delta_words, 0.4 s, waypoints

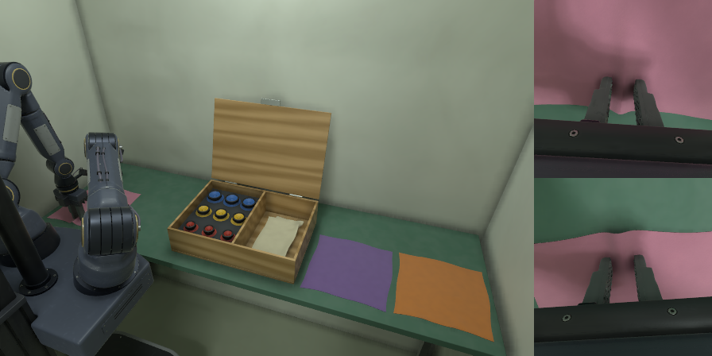R -647 832 1206, 0 100 1, 94 0 -33, 24. L -710 832 1035, 0 100 0, 94 0 -33, 24. Base. Camera 846, 0 54 84, 100 0 0

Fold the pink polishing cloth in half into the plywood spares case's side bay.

R left 1 down 4 tipaway 0 close 13 L left 1 down 2 tipaway 0 close 13 B500501500
